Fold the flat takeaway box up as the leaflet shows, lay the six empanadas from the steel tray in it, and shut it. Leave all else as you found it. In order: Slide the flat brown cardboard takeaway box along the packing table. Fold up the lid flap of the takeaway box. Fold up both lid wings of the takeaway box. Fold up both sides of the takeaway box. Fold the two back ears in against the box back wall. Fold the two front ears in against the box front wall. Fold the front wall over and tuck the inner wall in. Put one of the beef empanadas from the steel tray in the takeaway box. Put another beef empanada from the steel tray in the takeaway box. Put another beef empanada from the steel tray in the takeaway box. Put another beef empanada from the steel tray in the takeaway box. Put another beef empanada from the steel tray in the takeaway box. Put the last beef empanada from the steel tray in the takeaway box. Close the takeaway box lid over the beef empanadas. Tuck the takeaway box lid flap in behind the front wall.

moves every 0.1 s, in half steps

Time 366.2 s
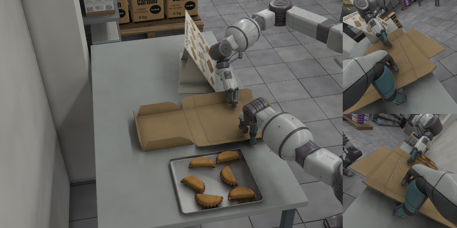C537 R555798669501600495516495401033t523521637i524595639m509554593e628732771 L567798603501600495523495403033t524480637i524408637m508446593e630746483

L495488524463502490500i499497501e433442562
L496488522462502492500t500498499i499496501
Rt501501500 L495484524468500494500t500497499
R501504498i499500500 L494482526492500499500
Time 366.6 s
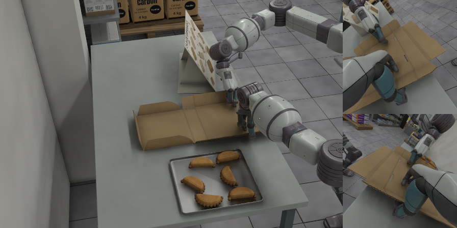C537 R555798669501600495516495401032t524521637i524594638m509554593e628732771 L567795607506596474522473406034t524480637i524406638m508446593e618736494

L495478524516500504500t499497498i499496501
L496478522531500508500t499496498i499497501
L495478524537500510500
Rt499501499 L494482528540500509500i500502500e531540469
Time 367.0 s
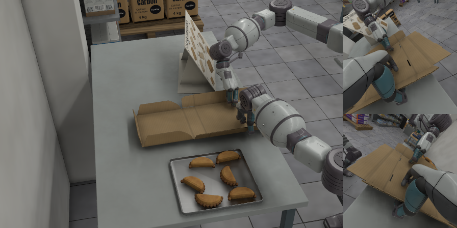C537 R555798669501600494516494401031t525521637i524592637m509554593e628732771 L566791612501600496522496403035t524479637i523403639m508446593e622741491

L493484529540500509500t499496498
Ri499504502 L493486529540500509500
Ri499505502 L495492530540500509500
Ri499506502 L495498530540500509500t499495498
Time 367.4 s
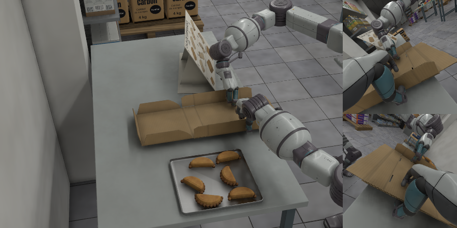C537 R555798669501600494515494401032t524520637i524591637m509554593e628732772 L564789617495597523522524405035t524480637i524405639m508446593e628751485

Rt499502499i499507502 L495502530538500508500
Rt499504499i499507503 L497504525524500505500
L497502518512500502500
Ri499504502 Lt500491496
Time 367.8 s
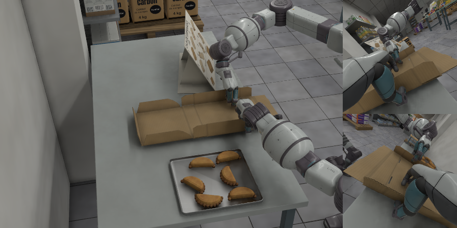C537 R555797670501600495516495401035t524519637i524595638m509554593e628732772 L564789620492593535521536409037t524482639i524405639m508445593e633760484

Rt498506498 L499500515504500501500
Rt498507498 Lt499489494
Lt500489494
Rt498507498 Lt500488494
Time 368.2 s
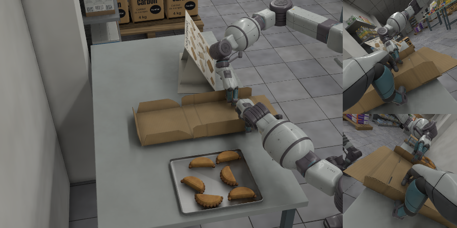C537 R555797670501600495515495401034t524520637i524595639m509554593e628732772 L564789620492593535521536409036t524481638i524405639m508445593e633760484

Ri499503501 Lt500489493
Rt498507498 Lt500488493
Ri500498499 Lt501495497
Rt500505499i501496499 Lt501499500
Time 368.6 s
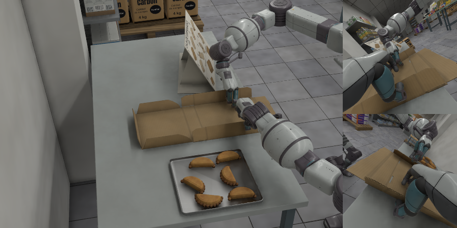C537 R555798669501600494515494401032t522523636i523598639m509554593e628732772 L563789622492593536521537410026t524472631i524405639m508445593e632761484

R501504496t500504499i500495499 Lt500500501
Ri501496500 Lt500501501
Rt501503499 L500504500494500498500t499501502
R500502500i500497500 L501506496481500495500t498502502e480462507
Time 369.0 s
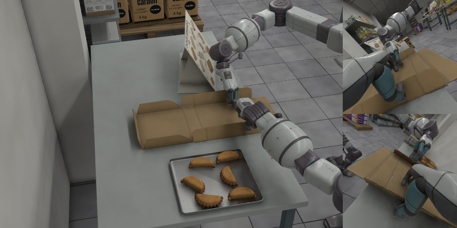C537 R555798669501600495516494401031t523523636i524594638m509554593e628732771 L564789621493594534522534409028t524473632i524405639m508445593e632760484

R499502504 L501508492469500492500t498503503
R500502506t501503500 L502506490464500493500t500504503
R500502506i500499500 L501506492465500491500t500504503
R498500506t501502500 L501502498471500493500t501503503
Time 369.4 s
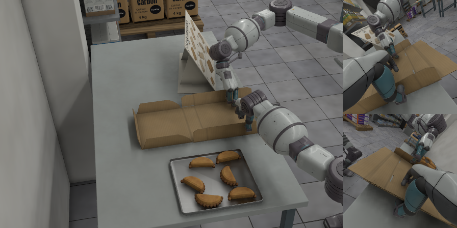C537 R555798670501600494516494401030t523524636i524593638m509554593e628732772 L564790618498599510523510403033t523478636i524405639m508446593e625749488

L498496510482500495500e471464525
R499500502t501501499 L497492520500500500500t500501502
L494490526518500505500t500500501
Rt501501500i500501501 L496494528529500507500t500498500
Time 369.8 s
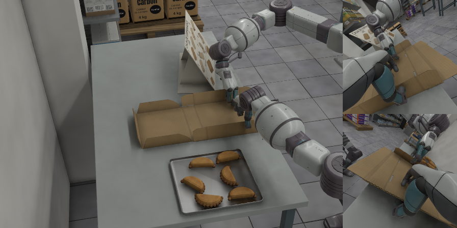C537 R555798670501600495516494401030t524522636i524592638m509554593e629732772 L564789622498599511523511403036t523482639i524405639m508446593e622747491

Rt500501500i499502501 L494496528535500509500t501497498
Ri499503501 L496502528537500510500t501496498
L494506526533500508500t500496498e524558492
Lt500496498
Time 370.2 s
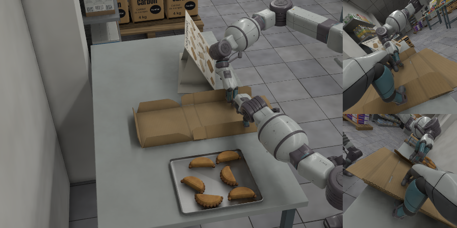C537 R555798671501600495516495401034t524520637i524594639m509554593e629732772 L562788628492593535521536409034t524480638i524405639m508446593e627758489

Ri500502500 L498506510508500501500
Rt500504499i500501500 Lt500497498
hold
hold
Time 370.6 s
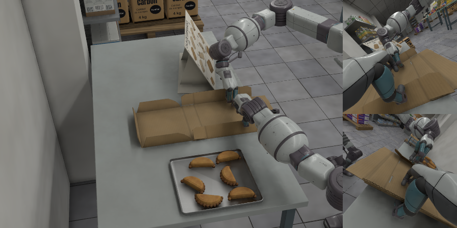C537 R555798671501600495516495401033t524521637i524595639m509554593e629732772 L562788628492593536521537409032t524477635i524405639m508446593e627759489

Rt499504499 L502506490493502497500
Ri500499500 L505506470478502496500t500499500
L506512455469502492500t500500501
R500502500t499503499 L506516455467502492500t500501502
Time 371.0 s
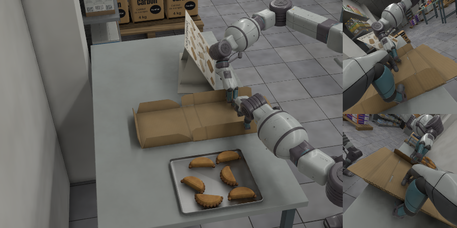C537 R555798670501600495516495401032t524522637i524595638m509554593e628732772 L563790621496598521521521405031t524477635i524405639m508446593e626753488

R499500504502502501500 L503528469471500493500t500501502
R497498507504502501500 L501544487478500496500e484482513
R497488507510502502500i500498500 L500546500484500496500t500500501e486494514
R500474506516500502500 L499532504e489498513
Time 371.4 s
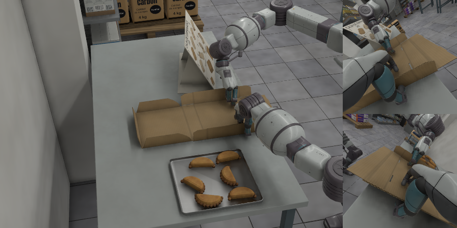C537 R555797672501600499514498401032t523522637i524595638m509554593e629731772 L564798618499600506522507403033t523479637i524405639m508446593e623749490

R500466500514500503500 L500516504496500499500
R502464490504500501500t501502499
R503470480492500499500 Lt500498499
R504476474480500497500i500501500 L499508502i500500501
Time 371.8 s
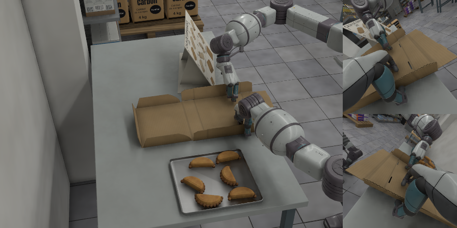C537 R555790670500600498514498401032t524521637i524594638m509554593e628729772 L564798618499600507522507403034t524480638i524407637m508446593e623749491

R505482470470500495500
R506488468464500495500e511516506 Lt500496498
R505496464462500494500t499505498e509516505 Li499496503
R506504462460500493500t499507497 Lt500495497i499494503
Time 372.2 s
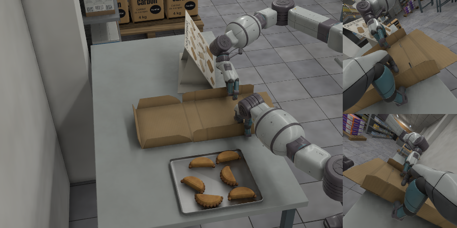C537 R556788665504596473514473405038t525515639i524594638m509554593e631732774 L564798617499600506522506403035t524483638i524409637m508446593e623749490

R505508464468500494500t498510496 Li499493503
Rt497513495 Lt500490496i499494502
Rt497515493 Lt499488495i499495502
Rt497516492 Lt499487494
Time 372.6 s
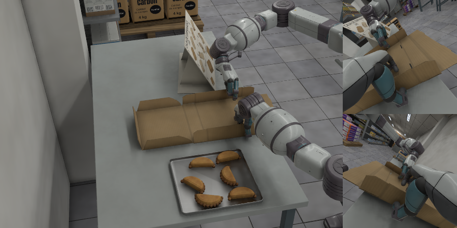C537 R556788663504594465513465407039t525514640i524594638m509554593e632734774 L563797616499600504522505403039t525485639i524406638m508446593e623748490

Rt497517492 Lt498486494i499495502
Rt497518491 Lt499485493
Rt497518490 Lt499484492
R504504484501498498500t497519490 Lt499483491i499494501
